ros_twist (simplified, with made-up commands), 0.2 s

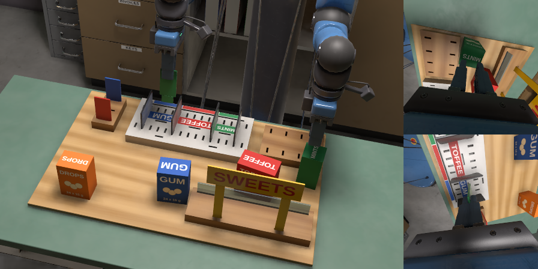R 492 -44 191, 15 6 -99, 95 27 16, 3. L 472 340 156, 7 2 -100, 96 28 7, 20. Base. Camera 1453 537 1078, -64 -32 -70, -49 87 5

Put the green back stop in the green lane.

right_twist: {linear: {x: -0.067, y: 0.249, z: 0.017}, angular: {x: 0.08, y: 0.06, z: 0.04}}
right_gripper: {position: 0.000}
left_twist: {linear: {x: 0.000, y: 0.000, z: 0.000}, angular: {x: 0.00, y: 0.00, z: 0.00}}
left_gripper: {position: 0.020}
cmd_vel: {linear: {x: 0.000, y: 0.000}, angular: {z: 0.00}}
